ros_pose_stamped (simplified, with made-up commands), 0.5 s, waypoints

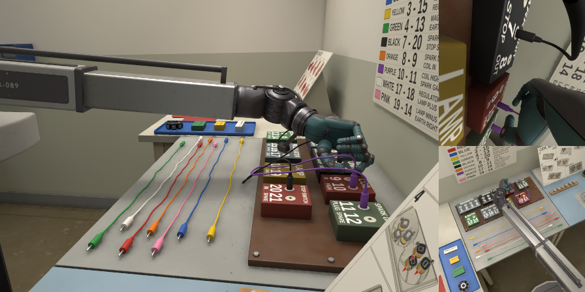R 965 5 75, 20 -89 -41, 97 23 -2, 6, tips 18 30 104, 18 66 105, 6 36 84, -8 30 75, -18 31 67. Base. Camera 840 -609 314, -20 93 -30, 98 20 -2
pose: {position: {x: 0.9645, y: 0.0051, z: 0.0751}, orientation: {x: 0.518, y: 0.661, z: -0.344, w: 0.419}}
gripper: {position: 0.0060}
thumb: {thumb_x: 0.0175, thumb_y: 0.0299, thumb_z: 0.1041}
index: {index_x: 0.0178, index_y: 0.0661, index_z: 0.1053}
middle: {middle_x: 0.0061, middle_y: 0.0357, middle_z: 0.0843}
ring: {ring_x: -0.0084, ring_y: 0.0301, ring_z: 0.0750}
little: {little_x: -0.0181, little_y: 0.0308, little_z: 0.0670}
base: {forward: 0.0000, left: 0.0000, turn_left: 0.000}

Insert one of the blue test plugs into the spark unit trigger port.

pose: {position: {x: 0.9190, y: 0.0507, z: 0.1306}, orientation: {x: 0.548, y: 0.684, z: -0.304, w: 0.375}}
gripper: {position: 0.0057}
thumb: {thumb_x: 0.0175, thumb_y: 0.0301, thumb_z: 0.1041}
index: {index_x: 0.0177, index_y: 0.0657, index_z: 0.1053}
middle: {middle_x: 0.0058, middle_y: 0.0358, middle_z: 0.0860}
ring: {ring_x: -0.0084, ring_y: 0.0311, ring_z: 0.0780}
little: {little_x: -0.0182, little_y: 0.0321, little_z: 0.0703}
base: {forward: -0.0001, left: -0.0001, turn_left: 0.000}
